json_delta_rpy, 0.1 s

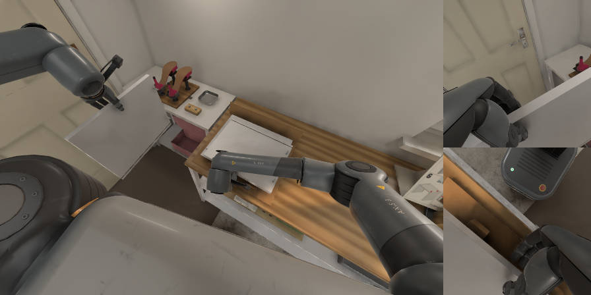R 409 57 821, 88 -14 -45, -44 11 -89, 34, tips 17 21 124, 26 71 125, 6 72 125, -15 71 121. L 401 499 1100, 25 -4 -97, -18 -98 0, 12, tips 17 -33 123, 25 -62 124, 6 -61 125, -14 -60 119. Base. Head 18 57. Camera 118 24 1475, 52 17 -84, 31 -95 0

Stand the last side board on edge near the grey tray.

{"right": {"position": {"x": 3.2, "y": -0.8, "z": 0.6}, "rotation": {"roll": -0.1, "pitch": 0.1, "yaw": -0.1}, "grip": 0.26, "thumb": {"thumb_x": 1.1, "thumb_y": 9.4, "thumb_z": -2.0}, "index": {"index_x": -0.1, "index_y": -6.5, "index_z": -1.0}, "middle": {"middle_x": 0.0, "middle_y": -3.5, "middle_z": -1.0}, "ring": {"ring_x": -0.5, "ring_y": -3.9, "ring_z": 0.0}}, "left": {"grip": 0.00}}
